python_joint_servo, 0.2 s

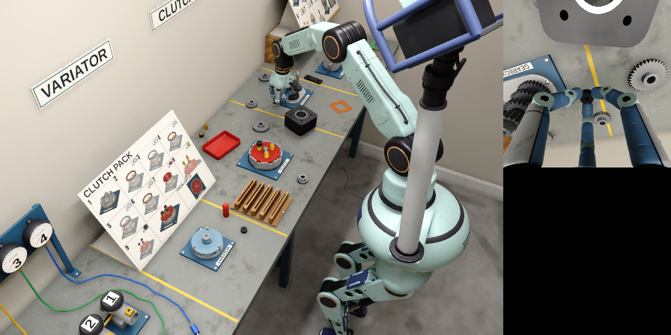R joints 30 47 71 4 51 -76, 532 -324 66, 5 -4 -100, 73 69 1, 16, tips 0 -16 146, 14 7 146, -13 9 146. Torso joints 268. Base. Camera -38 999 1111, 33 -63 -71, -88 -47 0
arm.servo_j([0.526, 0.812, 1.246, 0.078, 0.892, -1.323])
arm.gripper.move(0.016)
arm.move_thumb(0.000, -0.016, 0.146)
arm.move_index(0.014, 0.007, 0.146)
arm.move_middle(-0.013, 0.009, 0.146)
torso.move(0.268)
base.move(0.000, 0.000, 0.000)

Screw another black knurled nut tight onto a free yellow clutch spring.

arm.servo_j([0.499, 0.607, 1.522, 0.016, 0.623, -1.484])
arm.gripper.move(0.001)
arm.move_thumb(0.000, -0.005, 0.140)
arm.move_index(-0.001, -0.001, 0.137)
arm.move_middle(0.001, 0.000, 0.138)
